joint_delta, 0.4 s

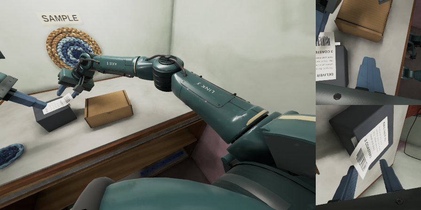R joints 94 -3 -97 43 -54 45 25, 635 156 114, 25 72 -65, -25 69 68, 41. L joints 111 51 -102 87 -51 75 -53, 512 193 161, 4 -54 -84, -100 -8 0, 0. Torso joints 239. Base. Camera 105 -37 394, 67 -33 -66, -44 -90 0

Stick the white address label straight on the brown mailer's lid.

R500500500500500500500469 B500500500
